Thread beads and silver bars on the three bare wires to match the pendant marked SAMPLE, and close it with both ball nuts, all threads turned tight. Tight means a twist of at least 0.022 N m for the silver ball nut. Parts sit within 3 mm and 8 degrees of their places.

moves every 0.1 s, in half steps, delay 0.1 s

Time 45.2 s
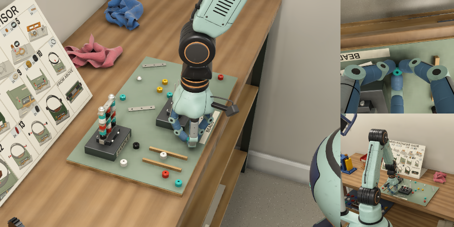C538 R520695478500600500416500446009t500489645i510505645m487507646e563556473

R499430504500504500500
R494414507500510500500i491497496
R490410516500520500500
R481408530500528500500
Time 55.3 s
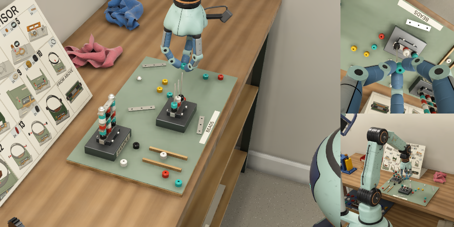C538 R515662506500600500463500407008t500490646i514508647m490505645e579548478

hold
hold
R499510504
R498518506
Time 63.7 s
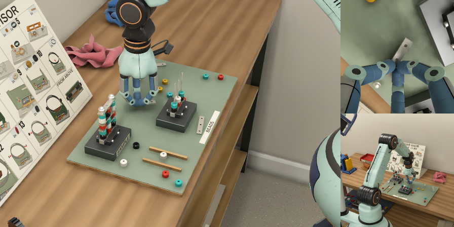C538 R489689507500600500513500401001t500488646i507504645m495504645e550570485

R521450498500578500500t500511494i488493492m513491491
R526448497501592498500t500512493i487492491m514491490
R530450496501596498500t500513493i486492490m515490489
R534452497501600498500t500514492i485491489
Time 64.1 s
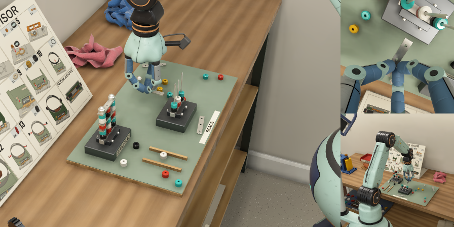C538 R494678506500600500454500411001t500488646i507504645m495504645e557563484

R536454497500600500500t500515492i484491489m516489488
R536454495500602500500i483490488m517489487
R538458496501600498500t500516491i482490487m518488486
R538462496501598498500t500517490i482489486m519488485
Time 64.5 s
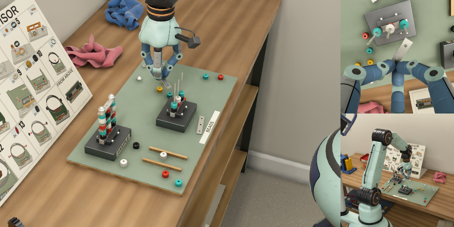C538 R503667505500600500403500477001t500488646i506504645m495504645e570554480

R536468495501590498500t500518490i481489486m520487484
R532476496500574500500t500519489i480488485m521487483
R526488497500550500500i479488484m522486482
R519500499501524498500t500520488i478487483m523486481
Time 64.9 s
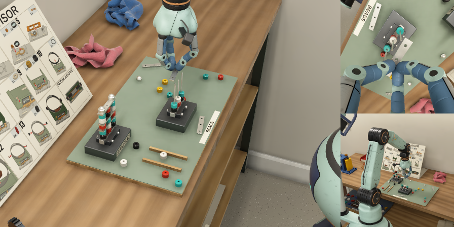C538 R510662504499600500404499529001t500488646i506504645m496504645e576550478

R511508499t500521487i478487482m523485480
Ri477486481m524485479
R500504500500500500500t500522486i476486480m525484478
Rt500523485i475485479m525484477
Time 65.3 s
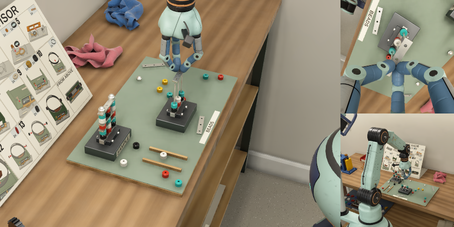C538 R512663504500600500406500534000t500488646i506504644m496504645e577549478

Rt500524485i474485478m526484476
Rt500525484i474484477m527483475
hold
R500502500
R500508500500502500500
R500510500
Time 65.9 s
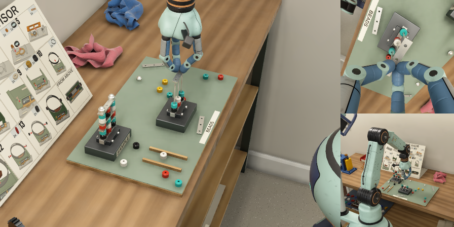C538 R512664504500600500406500535000t500488646i506504644m496504645e577550478

R500508500
R500506500
R500508500
R500508500
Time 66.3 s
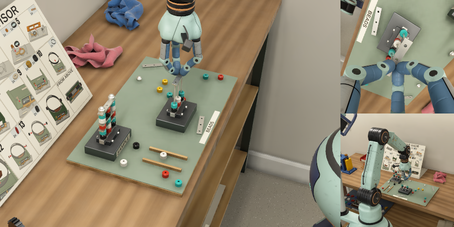C538 R512665504500600500406500535000t500488646i506504644m496504645e576550479

R500504500
hold
hold
R500514500
R500528500
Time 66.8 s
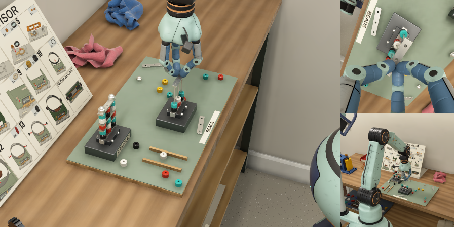C538 R512666504500600500406500535000t500488646i506504644m496504645e575550479

R500540500
R500544500
R502540501
R500532500
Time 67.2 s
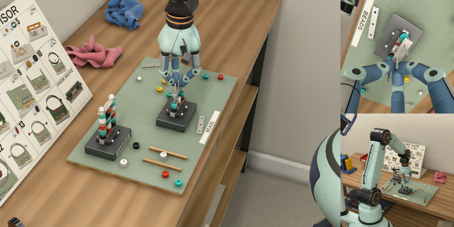C538 R512675504500600500406500535000t500488646i506504644m496504645e570554481

R500518500
hold
hold
R500500500t500524484i474485477
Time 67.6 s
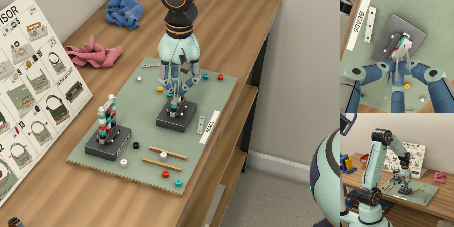C538 R512679504500600500406500535000t500488646i506504644m496504645e569555481

Rt500517489i482489485m518488484
Rt500502497i499499497m500498496
Rt500492500i511506502m487506501
Rt500490501i512507503m486507502
hold
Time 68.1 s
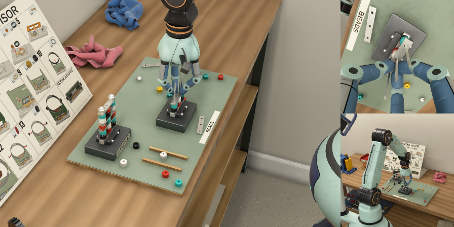C538 R512679504500600500406500535016t500482646i513507645m487507645e569555481

Rt500496501
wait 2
Rt500501500
R500496500
R500474500
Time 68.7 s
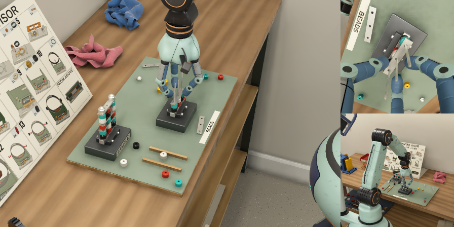C538 R512679504500600500406500535026t500478647i518510647m482511646e569554481

R500448500
R500424500
R503416505
R518446532500494500500
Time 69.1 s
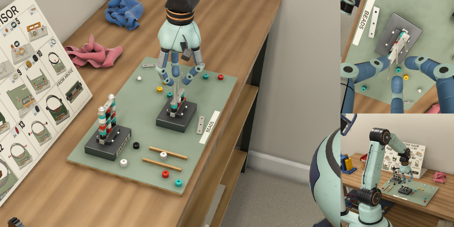C538 R512666504500600500406500535026t500479647i518510647m482511646e577549478

R533484563500488500500
R539516579498474499500
R539534579498458499500
R539544577500452500500
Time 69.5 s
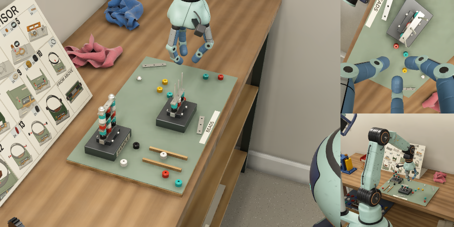C538 R519664518500600499402500521026t500479647i518510647m482511646e579550483

R538548574502452501500
R536554572502450501500
R536558568500450500500
R533562561501452498500
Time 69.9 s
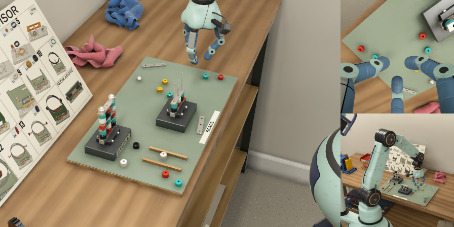C538 R527675534500600499401499483026t500479647i518510647m482511646e575555494

R528562551502458499500
R516554533502472501500
R510540517502488501500
R505522505502496501500
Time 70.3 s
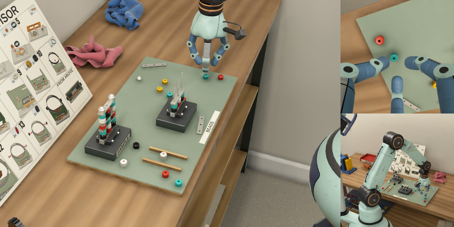C538 R532688544500600500409500458026t500479647i518510647m482511646e571561502

hold
hold
hold
R498514499
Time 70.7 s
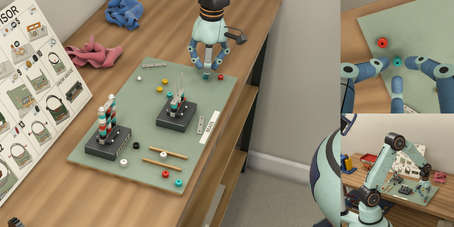C538 R533689544500600500410500457026t500479647i518510647m482511646e571561502

R500528500
R500528500
R500522500
R500512500
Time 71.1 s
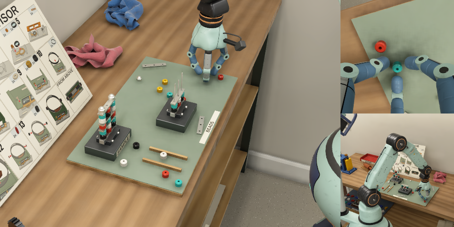C538 R533694544500600500409500458026t500479647i518510647m482511646e569563504

hold
hold
Rt500505500i496497500m504498500
hold
Rt500505500i495497500
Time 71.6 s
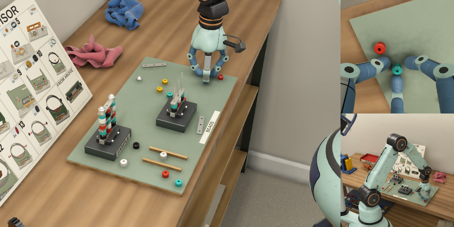C538 R533695544500600500409500458021t500483647i517510647m484509646e568564504

Rt500505500i495497499m504498500
Rt500505500i494497499m504498500
Rt500505500i495497500m504498500
Rt500505500i496497500m504497500
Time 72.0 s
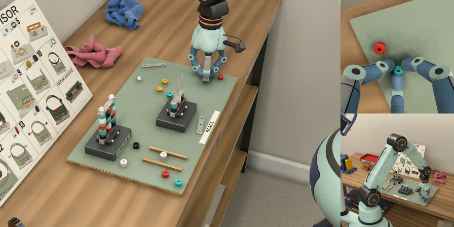C538 R533695544500600500409500458012t500487647i513507647m487508647e568564504

Rt500502499i497498499m502498499
Rt500505497i493496496m507496496
Rt500508495i489494493m511494493
R500498500t500509495i489494493
